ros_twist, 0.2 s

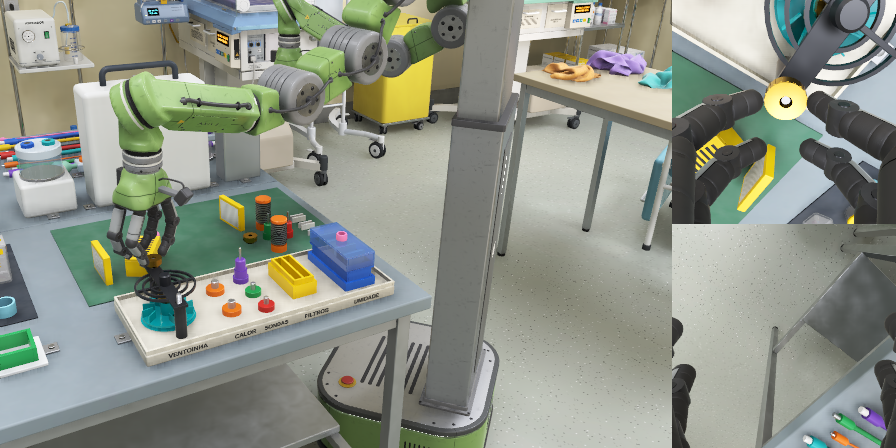R 443 -193 118, 0 0 -100, 1 100 0, 126, tips 18 -74 147, 18 74 147, -18 74 147, -18 -74 147. L 332 705 105, 8 -1 -100, 15 99 0, 28, tips 18 22 146, 18 -22 146, -18 -20 146, -18 19 146. Base. Camera -283 1585 650, 28 -86 -43, -95 -32 3

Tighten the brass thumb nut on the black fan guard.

right_twist: {linear: {x: 0.000, y: 0.000, z: 0.000}, angular: {x: 0.00, y: 0.00, z: 0.00}}
right_gripper: {position: 0.126}
right_thumb: {thumb_x: 0.000, thumb_y: 0.000, thumb_z: 0.000}
right_index: {index_x: 0.000, index_y: 0.000, index_z: 0.000}
right_middle: {middle_x: 0.000, middle_y: 0.000, middle_z: 0.000}
right_ring: {ring_x: 0.000, ring_y: 0.000, ring_z: 0.000}
left_twist: {linear: {x: -0.001, y: 0.036, z: -0.002}, angular: {x: -0.01, y: 0.01, z: 2.08}}
left_gripper: {position: 0.027}
left_thumb: {thumb_x: 0.000, thumb_y: 0.000, thumb_z: 0.000}
left_index: {index_x: 0.000, index_y: 0.000, index_z: 0.000}
left_middle: {middle_x: 0.000, middle_y: 0.000, middle_z: 0.000}
left_ring: {ring_x: 0.000, ring_y: 0.000, ring_z: 0.000}
cmd_vel: {linear: {x: 0.000, y: 0.000}, angular: {z: 0.00}}
